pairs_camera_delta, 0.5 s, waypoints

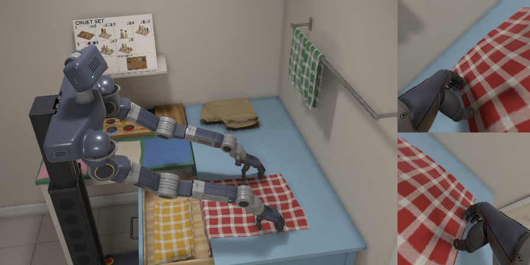R 293 395 1720, 4 82 57, 99 -13 11, 55, tips 15 12 125, 21 82 125, 4 83 125, -12 84 122, -28 86 109. L 261 218 1980, 4 82 56, -99 9 -5, 59, tips 15 -10 124, 21 -83 126, 4 -84 125, -12 -84 122, -28 -86 109. Base. Camera 2117, -4 -82 -57

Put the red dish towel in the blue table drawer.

R: position x=+0 y=+9 z=+6 grip=+2 thumb thumb_x=+0 thumb_y=-1 thumb_z=+0 index index_x=+0 index_y=+1 index_z=+0 middle middle_x=+0 middle_y=-1 middle_z=+0 ring ring_x=+0 ring_y=+0 ring_z=+0 little little_x=+0 little_y=+0 little_z=+0 | L: position x=+1 y=+8 z=+5 rotation rx=+0.0 ry=+0.1 rz=-0.3 grip=+1 thumb thumb_x=+0 thumb_y=+0 thumb_z=+0 index index_x=+0 index_y=+0 index_z=+0 middle middle_x=+0 middle_y=+1 middle_z=+0 ring ring_x=+0 ring_y=+0 ring_z=+0 little little_x=+0 little_y=+1 little_z=+1 | base forward=+0 left=+0 turn_left=+0.0
